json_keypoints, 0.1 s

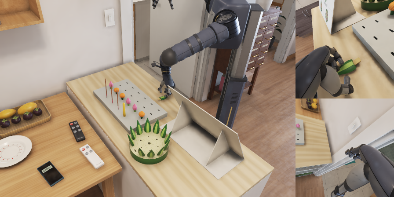R 402 -182 455, 0 0 -100, 100 0 0, 96, tips 15 -12 123, 21 106 124, 4 106 125, -13 107 122, -28 104 102. L 378 191 16, 29 20 -94, 59 -81 0, 20, tips 17 -22 107, 17 -71 107, 6 -44 74, -10 -40 66, -22 -40 59. Base. Camera 412 1485 959, 4 -80 -60, -100 -6 2
{"right": {"points": [402.2, -181.6, 575.2, 344.1, -181.5, 455.2, 460.1, -181.6, 455.1], "thumb": [14.9, -12.0, 123.1], "index": [21.1, 105.7, 124.2], "middle": [4.0, 106.2, 125.3], "ring": [-12.5, 106.7, 121.6], "little": [-28.2, 104.4, 102.2]}, "left": {"points": [344.0, 166.7, 128.0, 390.4, 174.6, 15.8, 366.6, 207.4, 15.6], "thumb": [17.3, -21.9, 106.9], "index": [16.8, -71.0, 107.4], "middle": [6.2, -43.8, 74.3], "ring": [-10.2, -40.4, 65.8], "little": [-21.7, -39.5, 58.8]}, "base": [0.0, 0.0, 0.000]}

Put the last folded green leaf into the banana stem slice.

{"right": {"points": [402.2, -181.0, 575.2, 344.2, -180.9, 455.2, 460.2, -181.0, 455.2]}, "left": {"points": [355.8, 181.2, 130.0, 389.8, 181.4, 13.2, 365.0, 213.1, 12.9], "thumb": [17.3, -22.4, 106.7], "index": [17.0, -71.1, 107.4], "middle": [6.2, -43.8, 73.8], "little": [-21.4, -39.6, 58.9]}}
